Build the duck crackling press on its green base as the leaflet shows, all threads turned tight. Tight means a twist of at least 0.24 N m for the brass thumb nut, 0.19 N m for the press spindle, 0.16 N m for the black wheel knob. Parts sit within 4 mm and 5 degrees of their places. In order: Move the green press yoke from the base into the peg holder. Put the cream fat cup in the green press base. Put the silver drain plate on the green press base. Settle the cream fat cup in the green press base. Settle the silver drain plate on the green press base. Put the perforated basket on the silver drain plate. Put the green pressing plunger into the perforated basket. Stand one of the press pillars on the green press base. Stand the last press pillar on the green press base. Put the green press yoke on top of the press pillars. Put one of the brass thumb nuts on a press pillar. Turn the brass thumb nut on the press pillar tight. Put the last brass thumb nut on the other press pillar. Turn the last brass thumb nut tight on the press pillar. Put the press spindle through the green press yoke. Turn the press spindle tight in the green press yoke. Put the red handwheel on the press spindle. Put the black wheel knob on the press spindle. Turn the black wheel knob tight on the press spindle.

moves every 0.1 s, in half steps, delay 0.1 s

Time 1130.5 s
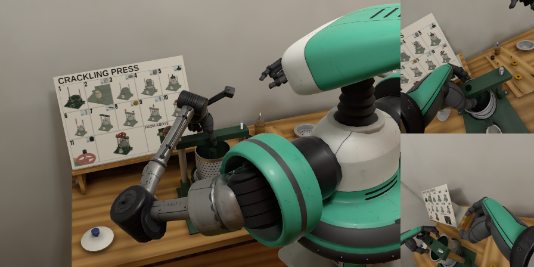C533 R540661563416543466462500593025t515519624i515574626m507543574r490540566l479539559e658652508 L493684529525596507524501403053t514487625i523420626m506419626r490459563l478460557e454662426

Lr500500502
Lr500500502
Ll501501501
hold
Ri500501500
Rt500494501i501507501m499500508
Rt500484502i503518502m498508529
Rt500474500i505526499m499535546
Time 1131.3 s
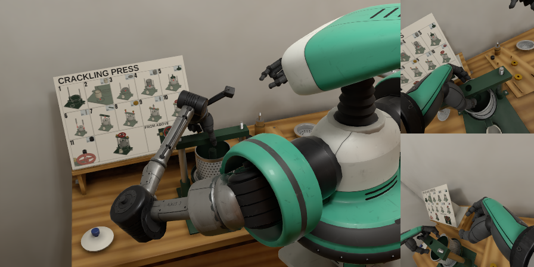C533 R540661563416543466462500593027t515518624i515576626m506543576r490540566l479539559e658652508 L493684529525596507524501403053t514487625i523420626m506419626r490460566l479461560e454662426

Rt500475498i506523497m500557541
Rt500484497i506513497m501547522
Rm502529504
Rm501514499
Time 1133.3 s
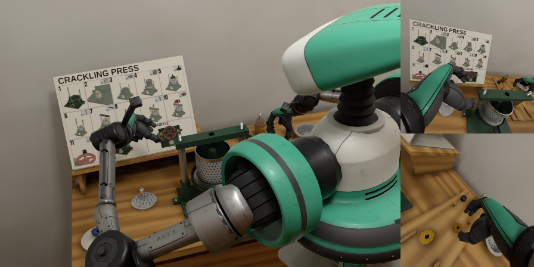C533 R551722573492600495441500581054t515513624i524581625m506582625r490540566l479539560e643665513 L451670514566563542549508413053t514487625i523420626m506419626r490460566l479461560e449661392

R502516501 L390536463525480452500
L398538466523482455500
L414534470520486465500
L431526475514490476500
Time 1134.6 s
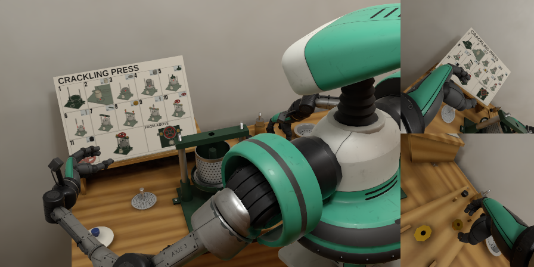C533 R552727573500600499440501580054t515512624i524582625m506581625r490540566l478539560e641667513 L416679503573514566567500426053t514487625i523420626m506419626r490460566l479461560e457674394

R497532494502502501500t501500500i500499500m500499500r499500500l501500500
R499526497t500506499i500495499m500495499r500500499l501500500
R501518498t499497500i500499500m500500501r500500501l500500501
R501510498e498498503
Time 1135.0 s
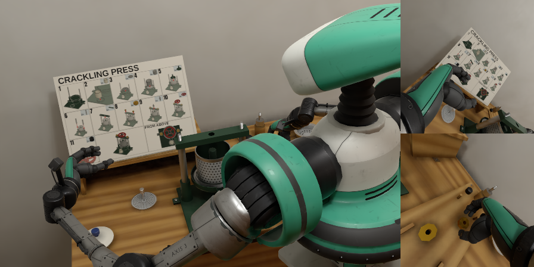C533 R551733572500600500441500581044t516518624i524577625m506577625r490540565l479539559e639670511 L416679503573514566567500426053t514487625i523420626m506419626r490460566l479461560e457674394

hold
hold
R500498500
Rt500502500i500497500m500496499
Rt500508500i500492500m500491499
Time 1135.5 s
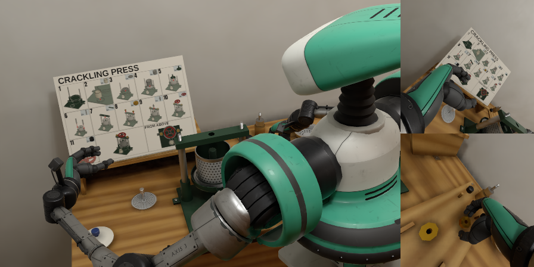C533 R551735572500600500441500581046t515517624i524577625m506577626r490540566l478539560e639669512 L416679503573514566567500426053t514487625i523420626m506419626r490460566l479461560e457674394

Rt500512501i500488500m500487500
Rt500511500i500488500m500488500
Rt500509500i500495500m500501500
Rt500503499m500498499
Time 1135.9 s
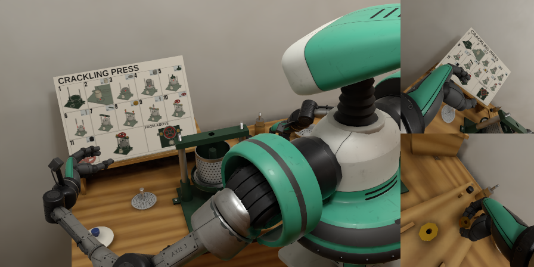C533 R551735572500600500441500581028t515525625i524567626m506567626r490540566l478539560e639669512 L416679503573514566567500426053t514487625i523420626m506419626r490460566l479461560e457674394

Rt501510497i499497498m500495497r500500498l501500498
Rt502512496i499494498m500491497r500500497
Rl501501497
Rt501513497i499494499r500500497
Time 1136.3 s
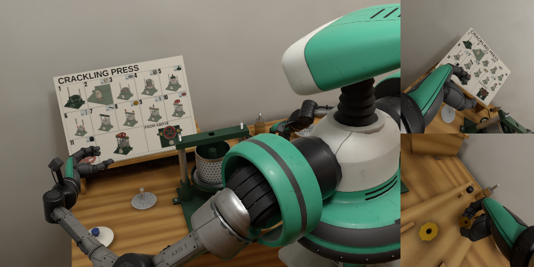C533 R551735572500600500442500581026t515526624i524566625m507567625r490540564l479539558e639669512 L416679503573514566567500426053t514487625i523420626m506419626r490460566l479461560e457674394

Rr500500497l501500498
Rr500500497l500500498
hold
R500494500r500500497l500500498
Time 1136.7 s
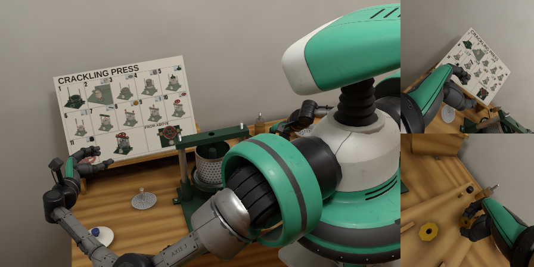C533 R551735572500600500442500581026t515526624i524566625m507567625r490540561l479540555e639669512 L416679503574514566567500426053t514487625i523420626m506419626r490460566l479461560e457674394

R500472500
R494446499r500501497l500501498
R467428486
R438420472498498499500
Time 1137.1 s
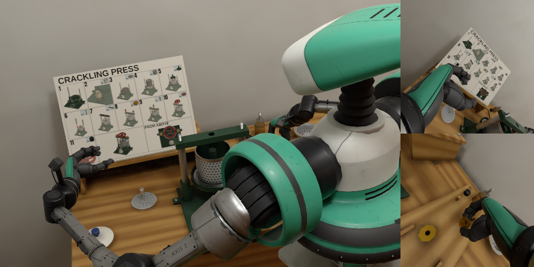C533 R550728572500600500442500581026t515526624i524566625m507567625r490540558l478541553e640668512 L416679503574514566567500426053t514487625i523420626m506419626r490460566l479461560e457674394

R421416465498496499500t502514497i499493498m499492498r500501499l500501498
R419414464500496500500t502516496m499491497
R422416463500496500500t502518495i499492497m499490497r499501499
R422416463i499492498r499502499
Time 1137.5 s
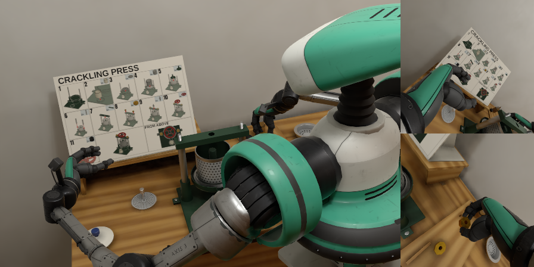C533 R534710565500600500440500580025t515526624i524565625m506567625r490541556l478542551e632668516 L416679503573514566567500426053t514487625i523420626m506419626r490460566l479461560e457674394

R421416460500496500500m500491497e429488524
R420418459500496500500 L500500500
R418420458500496500500
R415426455500496500500
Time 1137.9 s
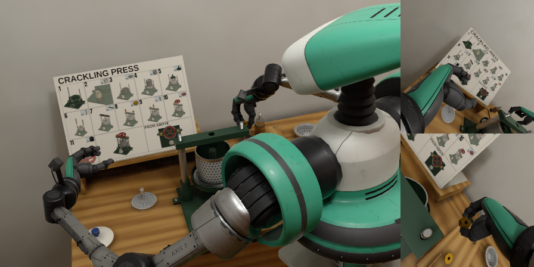C533 R518693557500600500438500578025t515526624i524565625m506567626r490543556l478542551e617666521 L416679503573514566567500426053t514487625i523420626m506419626r490460566l479461560e457674394

R413430451500494500500
R412436448500494500500
R409444445500494500500
R407452441
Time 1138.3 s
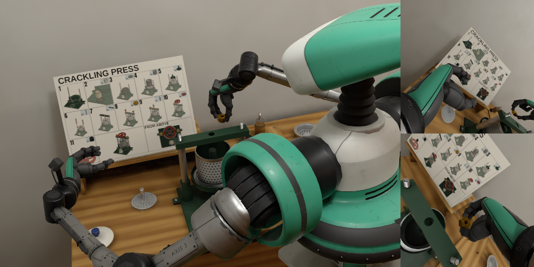C533 R499679547500600499435500576025t515526624i524565625m506567626r490543556l478542551e598662523 L416679503573514566567500426053t514487625i523420626m506419626r490460566l479461560e457674394

R405460436500496500500e408468485
R406468434502494501500e413466479
R419478441
R434484447
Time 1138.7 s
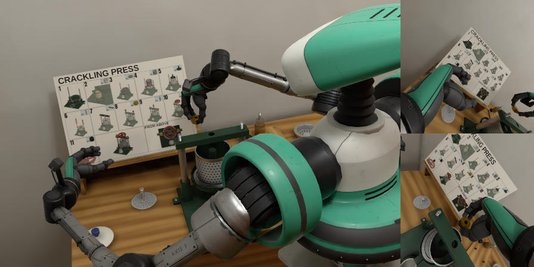C533 R480672533501600500432501573025t515526624i524565625m506567626r490543556l478542551e579656520 L416679503573514566567500426053t514487625i523420626m506419626r490460566l479461560e457675394

R452492459499498502500
R467492472
R484496488
hold
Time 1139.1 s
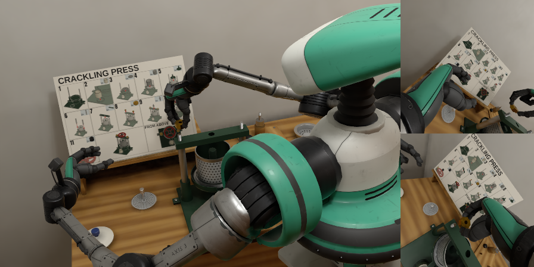C533 R470670526500600500431500573025t515526624i524565625m506567626r490543556l478542551e568653515 L416679503573514566567500426053t514487625i523420626m506419626r490460566l479461560e457674394

hold
hold
hold
R501498498
R500500496
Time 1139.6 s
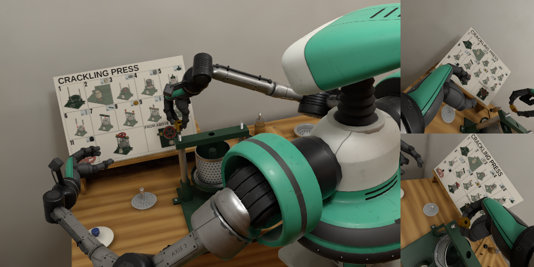C533 R470670526500600500431500573025t515526624i524565625m506567626r490543556l478542551e568653515 L416679503574514566567500426053t514487625i523420626m506419626r490460566l479461560e457674394

R500502491501500498500
R500502488
R500502488
R500502488
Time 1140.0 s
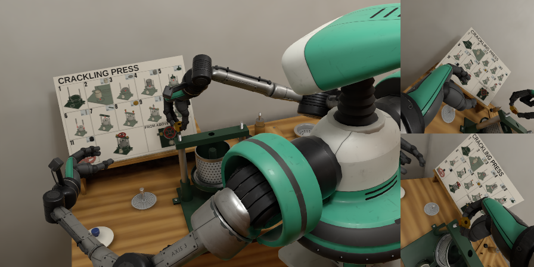C533 R470670524501600500431500573025t515526624i524565625m506567626r490543556l478542551e567653515 L416679503574514566567500426053t514487625i523420626m506419626r490460566l479461560e457674394

R501502489
R500502491501500498500
R500504491
R499504493
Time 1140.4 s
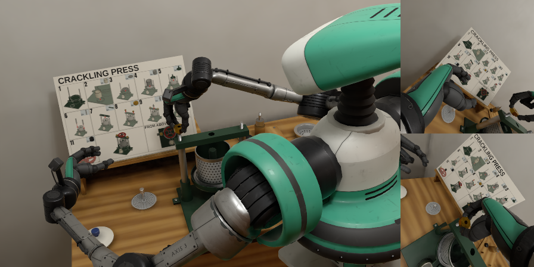C533 R470671522501600500431501573025t515526624i524565625m506567626r490543556l478542551e567653514 L416679503574514566567500426053t514487625i523420626m506419626r490460566l479461560e457674394

R500506496
R500508500
R502510501
R502510501
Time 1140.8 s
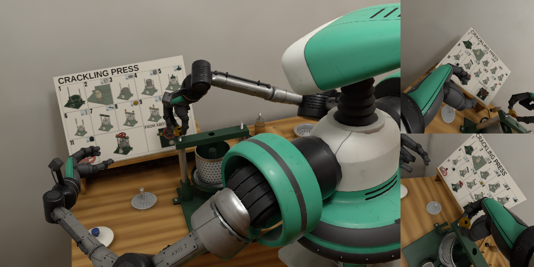C533 R470673521501600501431500573025t515526624i524565625m506567625r490543556l478542551e567654514 L416679503574514566567500426053t514487625i523420626m506419626r490460566l479461560e457674394

R500498500
hold
hold
hold
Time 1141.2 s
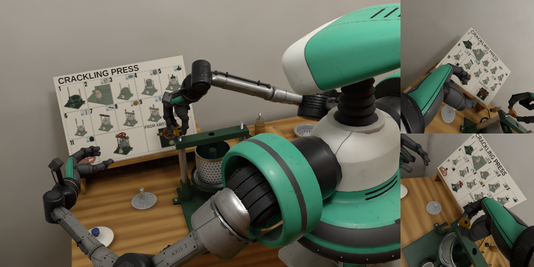C533 R470672521501600500431501573025t515526624i524565625m506567626r490543556l478542551e567654514 L416679503573514566567500426053t514487625i523420626m506419626r490460566l479461560e457674394

hold
hold
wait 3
R502502501t501517495i498491497
R502506501
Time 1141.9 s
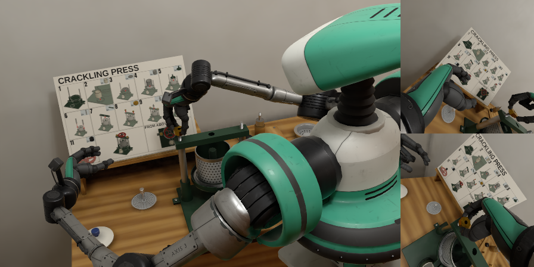C533 R470672521501600500431501573025t515526624i524565625m506567626r490543556l478542551e567654514 L416679503574514566567500426053t514487625i523420626m506419626r490460566l479461560e457674394

R502508501
R502512501
R502514501
R503510502
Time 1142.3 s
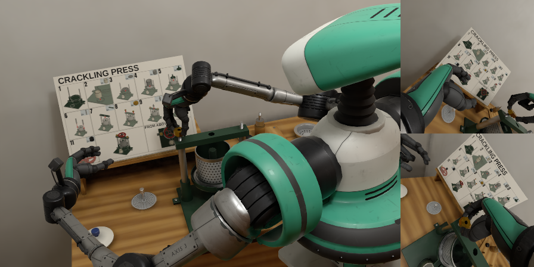C533 R470674522501600501431500573025t515526624i524565625m506567626r490543556l478542551e567655514 L416679503573514566567500426053t514487625i523420626m506419626r490460566l479461560e457674394

R503508502
R503510502
R503512502
R505512503
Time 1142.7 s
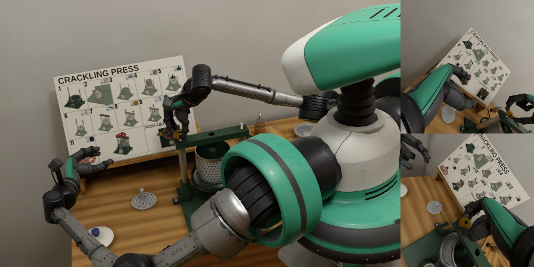C533 R470676521501600500431500573025t515526624i524565625m506567626r490543556l478542551e567656513 L416679503573514566567500426053t514487625i523420626m506419626r490460566l479461560e457674394

R505510503500500500500
R502498501
hold
hold
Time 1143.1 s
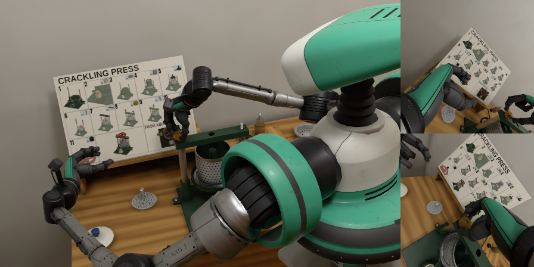C533 R470676521501600501431500573025t515526624i524566625m506567625r490543556l478542551e568656513 L416679503573514566567500426053t514487625i523420626m506419626r490460566l479461560e457674394

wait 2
Rt500517496
Rt500512498i499494499m500493498
Rt500503499i500498499m500498499
Rt500499500i500501500m500501500
Ri500501500m500501500
Rt500499500i500502500m500502500
Rt500498500i500502500m500502500
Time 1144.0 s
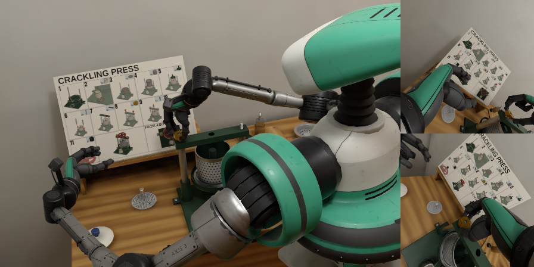C533 R470676522501600500431500573029t516524624i524567625m506568626r490543556l478542551e568656513 L416679503574514566567500426053t514487625i523420626m506419626r490460566l479461560e457674394

Rt500494500i500507500m500507500r500499502l500499501
Rt500488500i500512500m500512500r500498504l500498504
Rt500485500i500516500m500515500r501497505l501498506
Rt500483500i500517500m500517500r500499506l500500504
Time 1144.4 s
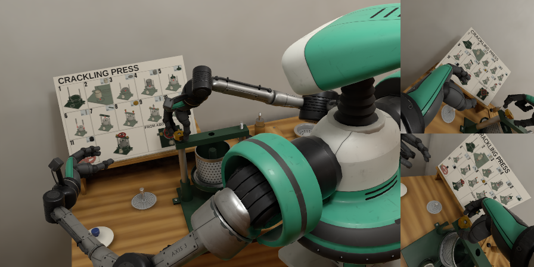C533 R470676522501600500431500573047t515516625i524577625m506578626r490541559l478540553e568656513 L416679503574514566567500426053t514487625i523420626m506419626r490460566l479461560e457674394

Rt500484500i500517500m500516500l501500502
Rr500500504l500500502
Rr500500502
Rr500500502l500500502
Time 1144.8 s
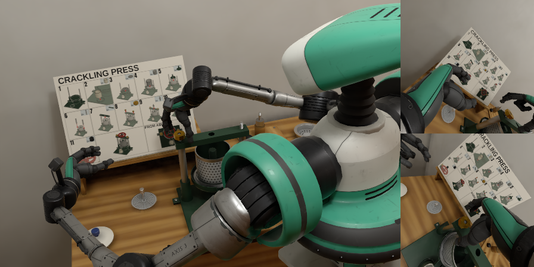C533 R470676522501600500431500573083t515498625i524596626m506596626r490540564l478540557e568656513 L416679503573514566567500426053t514487625i523420626m506419626r490460566l479461560e457674394

hold
Rr500500501
Rl501500501
R497500501500496500500
R494500503500492500500l501499501
R493500505499492502500
R493500505499492502500
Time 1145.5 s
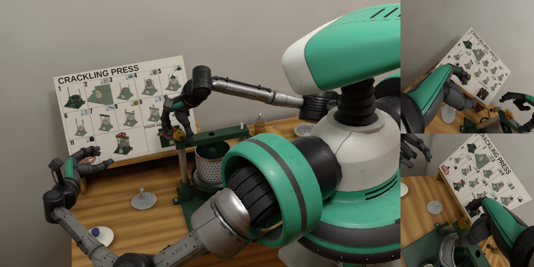C533 R469677522501600500429500571085t515497625i524596625m506596626r490540566l479540559e567656513 L416679503573514566567500426053t514487625i523420626m506419626r490460566l479461560e457674394

R495500504500492500500
R495498504500492500500
R493500505499492502500
R493500505499492502500
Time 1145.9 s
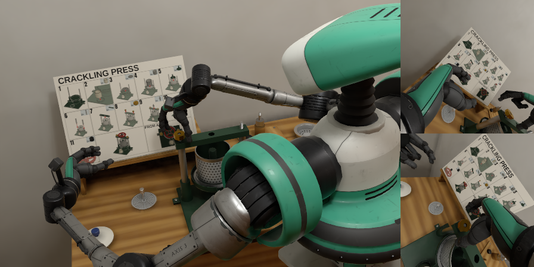C533 R468677523501600500425500567085t515497625i524596625m506596626r490540566l479539560e567656514 L416679503573514566567500426053t514487625i523420626m506419626r490460566l479461560e457674394

R493500505500492500500
R495498504500492500500
R494500503502492501500
R491500504501492503500
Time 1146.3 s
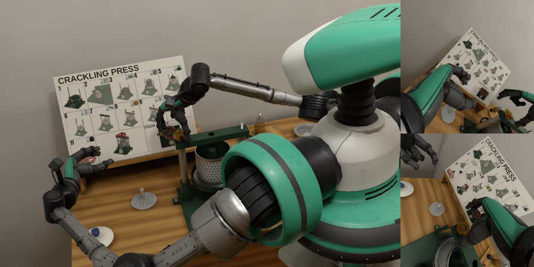C533 R466677524501600500422501562085t515497625i524596625m506596626r490540566l479539560e567655514 L416679503573514566567500426053t514487625i523420626m506419626r490460566l479461560e457674394

R476500502
R464500503e473472492
R462500502e473466492
R470498508500500500500e479470493
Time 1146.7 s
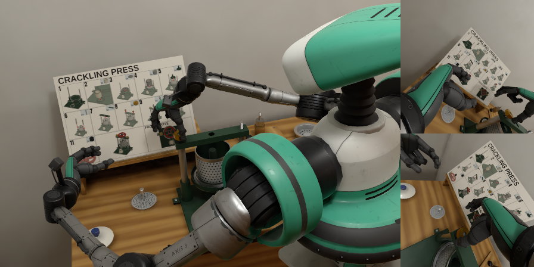C533 R462677524500600500419500559086t516495624i524596625m506596626r490540566l479539560e564653512 L416679503573514566567500426053t514487625i523420626m506419626r490460566l479461560e457674394

R477498517t499506501e482476495
R485500526t498507501e487478499
R494498531t496509501e499482506
R506498533t493509501e508488511
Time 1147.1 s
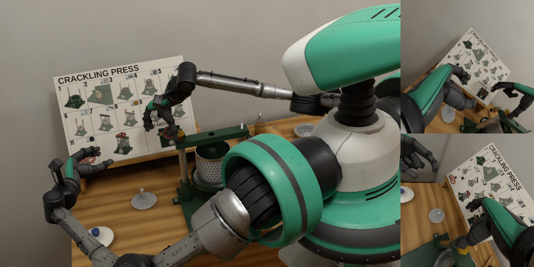C533 R457677526500600500419500559089t520493624i524596625m506596626r490540566l479539560e560647511 L416679503573514566567500426053t514487625i523420626m506419626r490460566l479461560e457674394

R519500531t489508501e518498517
R528502527
R536504518
R538506505t481492499
